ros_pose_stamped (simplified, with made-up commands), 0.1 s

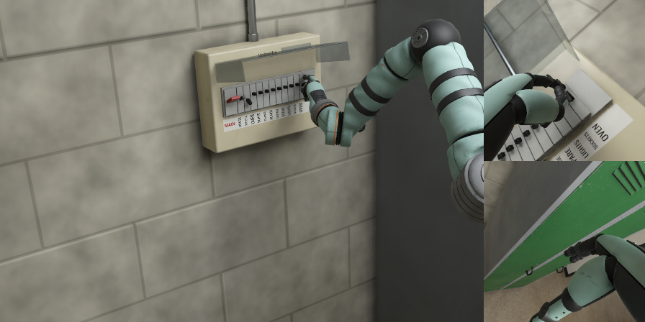R 278 44 1582, 0 0 -100, 100 0 0, 81, tips 13 -10 103, 18 89 104, 3 90 105. L 501 607 1399, 76 51 -39, -33 -22 -92, 0, tips 28 -66 79, 24 -92 102, 4 -34 54. Camera -1021 362 1803, 91 25 -34, 24 -97 -7
right_pose: {position: {x: 0.2783, y: 0.0442, z: 1.5818}, orientation: {x: 0.707, y: 0.707, z: -0.001, w: 0.000}}
right_gripper: {position: 0.0806}
right_thumb: {thumb_x: 0.0126, thumb_y: -0.0103, thumb_z: 0.1033}
right_index: {index_x: 0.0178, index_y: 0.0890, index_z: 0.1043}
right_middle: {middle_x: 0.0034, middle_y: 0.0896, middle_z: 0.1053}
left_pose: {position: {x: 0.5007, y: 0.6075, z: 1.3987}, orientation: {x: -0.735, y: 0.393, z: -0.259, w: 0.488}}
left_gripper: {position: 0.0000}
left_thumb: {thumb_x: 0.0279, thumb_y: -0.0657, thumb_z: 0.0792}
left_index: {index_x: 0.0243, index_y: -0.0924, index_z: 0.1018}
left_middle: {middle_x: 0.0044, middle_y: -0.0336, middle_z: 0.0538}

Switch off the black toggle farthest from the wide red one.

right_pose: {position: {x: 0.2782, y: 0.0442, z: 1.5818}, orientation: {x: 0.707, y: 0.707, z: -0.002, w: 0.000}}
left_pose: {position: {x: 0.5036, y: 0.6107, z: 1.3838}, orientation: {x: -0.735, y: 0.393, z: -0.260, w: 0.488}}
left_thumb: {thumb_x: 0.0280, thumb_y: -0.0654, thumb_z: 0.0792}
left_index: {index_x: 0.0245, index_y: -0.0918, index_z: 0.1023}
